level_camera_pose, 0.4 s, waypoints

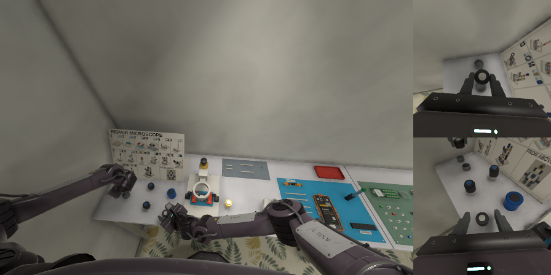R -200 788 222, -63 64 44, 57 0 82, 56. L -455 739 324, -60 77 22, 34 0 94, 35. Base. Head 5 48. Camera 837, 0 74 67, 100 0 0
R450697306437564544557500582056 L386685331440577522534500594035 B500500500 E500500

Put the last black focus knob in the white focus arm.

R450704305437564544557500582056 L386685331440577522534500594000
